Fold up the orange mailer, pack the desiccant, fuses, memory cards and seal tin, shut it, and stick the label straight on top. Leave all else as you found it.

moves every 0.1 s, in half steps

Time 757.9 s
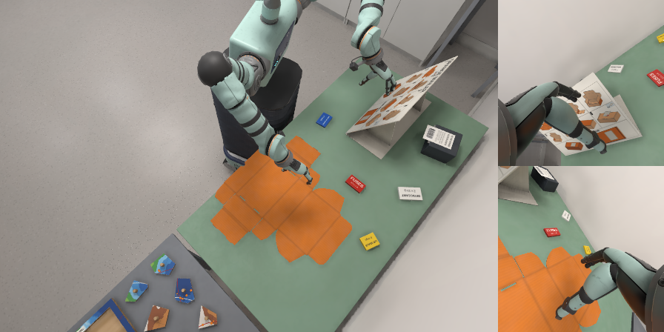C565 R532741350500600500590500455080t513490603i518589604m503589605e471642386 L605709421500600500410500544081t513510603i518411604m503411605e597650504

R497496503 L499496504
R497488503 L499490504
R497474503499500499500e500480500 L496474504499500499500e497484500
R499458504e497466494 L496458504e493470502
R496452504e497460492 L496452504e493464499
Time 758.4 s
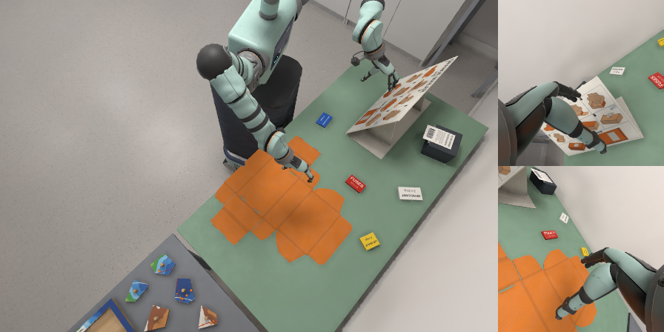C565 R532734350500600500590499455080t513490603i518589604m503589605e471637388 L605702421501600500410501544081t513510603i518411604m503411605e596646505

R497462503e501466487 L497462503e497474497
R501476501e505478488 L501478501e501488496
R501494501e507494493 L506496500501500501500
Re506502497
R503496503500500500500e504500501
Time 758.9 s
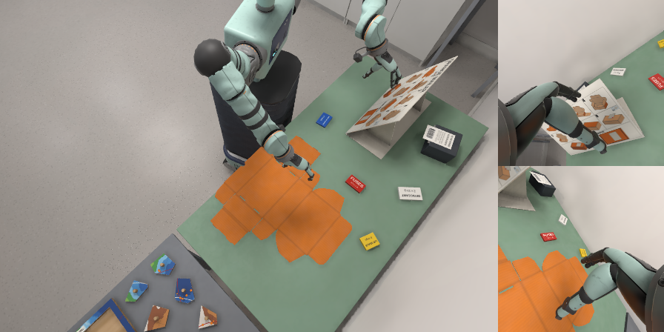C565 R532731350500600500590500455080t513490603i518589604m503589605e471632386 L606699420500600501410500544081t513510603i518411604m503411605e595642505

Re501500501
R496494504
B499498499
L497496503 B495488494
B489474486
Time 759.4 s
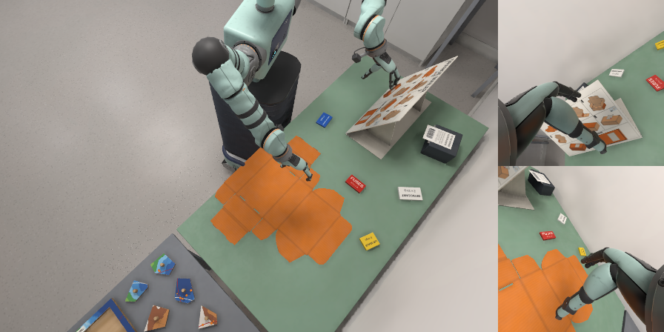C565 R529730348500600499589500454080t513490603i518589604m503589605e468632385 L603699418499600500411500546081t513510603i518411604m503411605e594642502

B484462480
B481455477
B480454476
B483459479
B488471485
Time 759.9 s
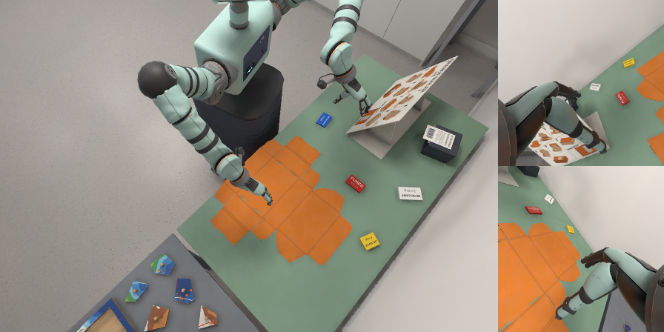C565 R494731328501600501585499447080t513490603i518589604m503589605e440632372 L574699391501600501415500553081t513510603i518411604m503411605e575642479

B494486492
B496491495
B494481491
B490467484
B487457478
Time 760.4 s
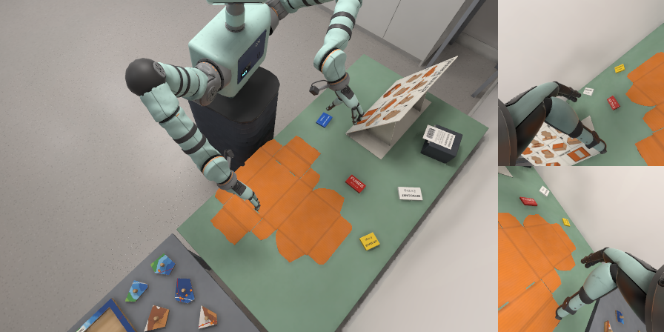C565 R486729325499600499583500444080t513490603i518589604m503589605e427632366 L569700386499600499417499556081t513510603i518411604m503411605e566642468

B485452476
B486455478
B489464482
B493478489
B497490495
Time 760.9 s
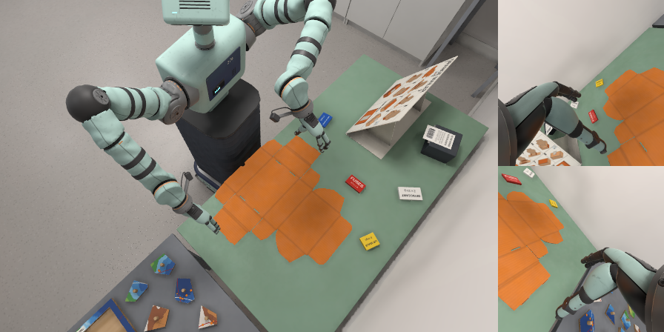C565 R453731307501600500579500438080t513490603i518589604m503589605e402631357 L540699362501600500421500562081t513510603i518411604m503411605e549642448

B498488494
B495474487
B492461481
B491454478
B491452477
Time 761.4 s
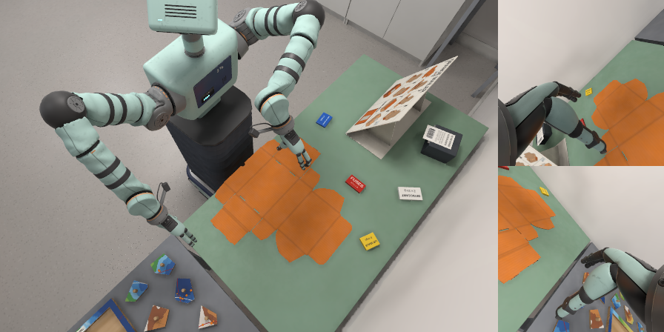C565 R431731295500600500575500433080t513490603i518589604m503589605e385632349 L520699344500600501425500567081t513510603i518411604m503411605e535642431

R499496504500500500500 B492457479
B494468485
R519488517 B497483492
hold
hold
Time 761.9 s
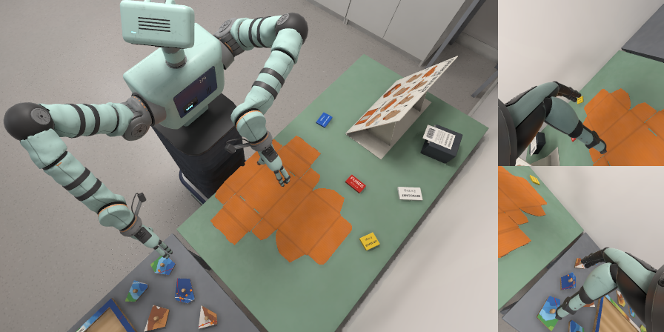C565 R417730290500600500572500431080t513490603i518589604m503589605e369631343 L508699335500600500428500569081t513510603i518411604m503411605e525642419

hold
hold
hold
hold
hold
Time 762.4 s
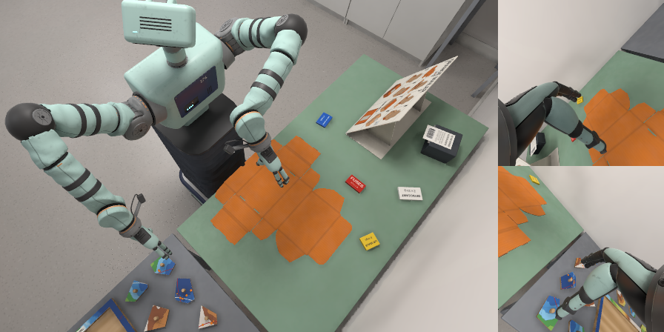C565 R416731289500600500572500430080t513490603i518589604m503589605e369632343 L507699334500600500428500569081t513510603i518411604m503411605e523642418

R505494507
hold
hold
hold
L497504503504506501500
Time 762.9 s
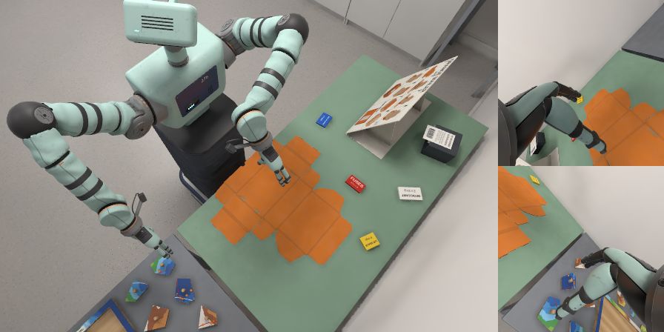C565 R417731289500600500572500431080t513490603i518589604m503589605e369632343 L508699335500600501428499570081t513510603i518411604m503411605e524642418

L500512506510514504500
L506522508513524506500e528538496
L510530509518534510500e540554498
L515538511520542513500e544566499
L520544513519548515500e547578502
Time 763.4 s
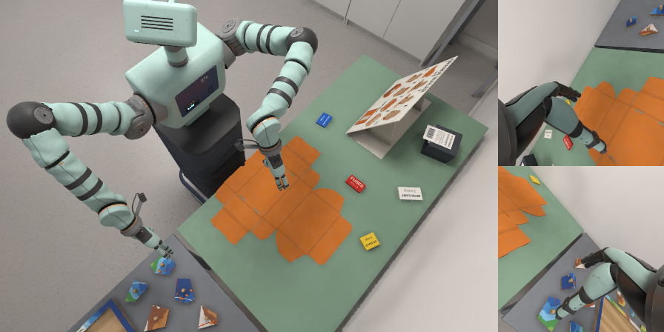C565 R417730289500600500572500431080t513490603i518589604m503589605e369632343 L510708337494598518454482587081t513510603i518411604m503411605e532653418

Re504500498 L528550517516556518500e550590510
L539556522512560519500e551598519
L551560527504562520500e548608527
L563568532498564520500e543616539
L571574540491562519500e535614545
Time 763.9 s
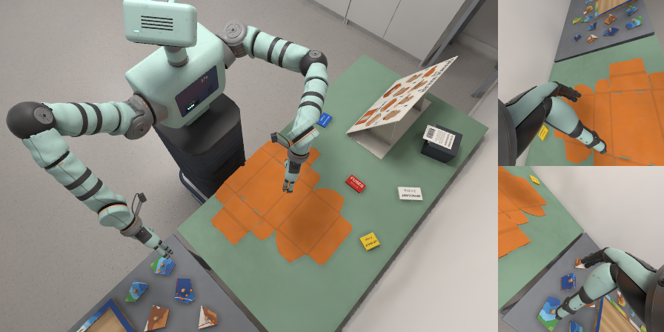C565 R417730289500600500572500431080t513490603i518589604m503589605e369631343 L524726344491596528513473595081t513510603i518411604m503411605e545681424

L577580546482558516500e527612551
L579584553478554512500e517606556
L578588560475548510500e509598562
L574588564473540506500e503588562
L570582566472532501500e496578561
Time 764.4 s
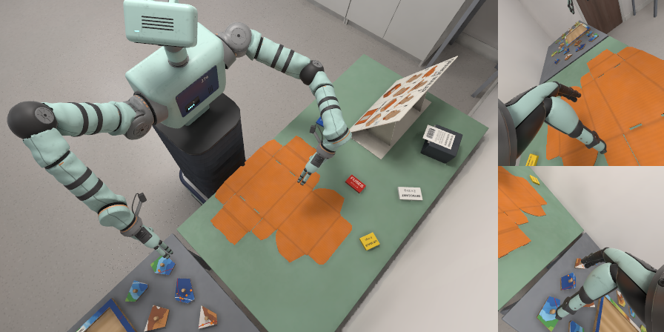C565 R417731289500600500572500431080t513490603i518589604m503589605e370631343 L545750358490599509556498583081t513510603i518411604m503411605e550709441

L560574565474526498500e493564556
L548564560479522497500e491550549
L537550552481516497500
L525534538487510496500
L514520523494506497500
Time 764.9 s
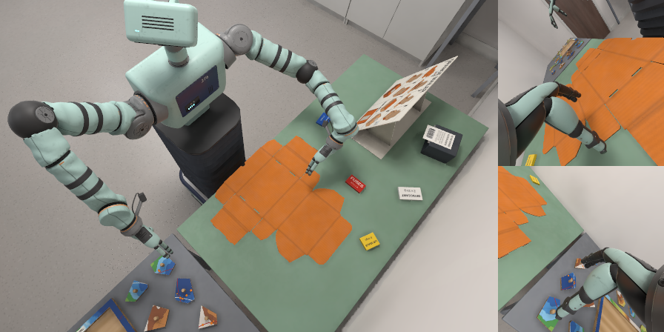C565 R417730290500600500572500431080t513490603i518589604m503589605e370631343 L557765371492599493569510572081t513510603i518411604m503411605e548722455

L505506510
hold
hold
hold
hold
L497494503
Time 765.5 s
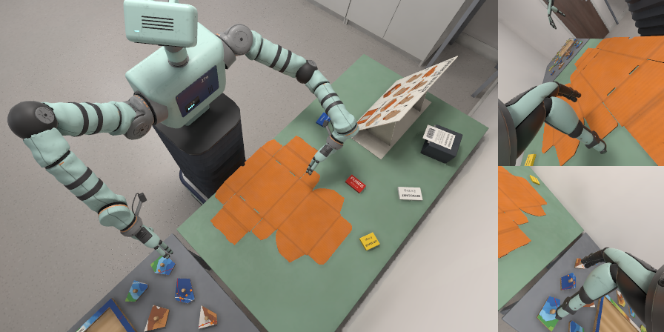C565 R417730289500600500572500431080t513490603i518589604m503589605e370631343 L557765372493599493569510572081t513510603i518411604m503411605e548723455

hold
hold
hold
R500498500
R500498492494498500500
R499500480492496500500
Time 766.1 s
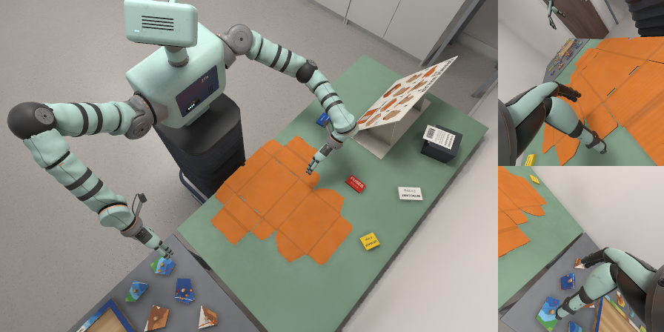C565 R417731288500600498572499431080t513490603i518589604m503589605e368633342 L557765372493599493569510572081t513510603i518411604m503411605e548722456

R498504466487494502500
R499508456483492504500e453550468
R502514448479490505500e444568460
R504522445479486508500e447584455
R510532444481484512500e452602451
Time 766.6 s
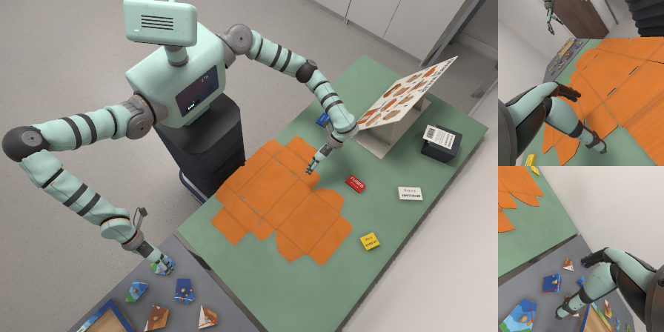C565 R417735275496598483579492439080t513490603i518589604m503589605e357647333 L557765372493599493569510572081t513510603i518411604m503411605e548722456

R519544449485482516500e466618445
R533554457490478518500e480630444
R548564471494472522500e500638443
R563572487500466521500e526644445
R585572507507458519500e551640449
